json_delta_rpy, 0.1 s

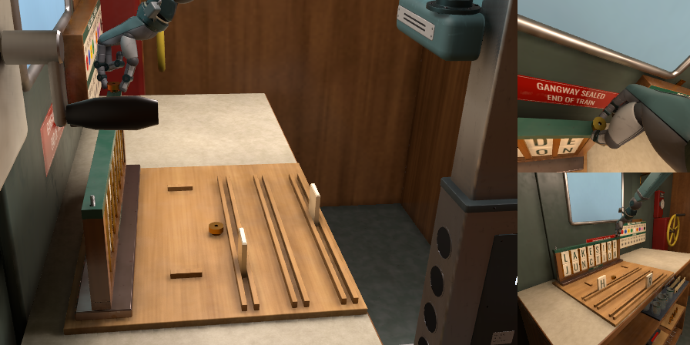R 136 762 209, -26 16 -95, 49 87 1, 14, tips 12 26 124, 15 65 125, 7 45 62. Base. Camera -1088 667 597, 89 -15 -43, -15 -99 3

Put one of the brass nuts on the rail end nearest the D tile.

{"arm": {"position": {"x": -0.7, "y": 0.2, "z": 0.6}, "rotation": {"roll": -2.3, "pitch": -6.7, "yaw": 9.5}, "grip": 0.21, "thumb": {"thumb_x": 1.7, "thumb_y": -2.3, "thumb_z": 0.1}, "index": {"index_x": 0.0, "index_y": 2.9, "index_z": 0.0}, "middle": {"middle_x": 0.0, "middle_y": -1.0, "middle_z": 5.0}}}
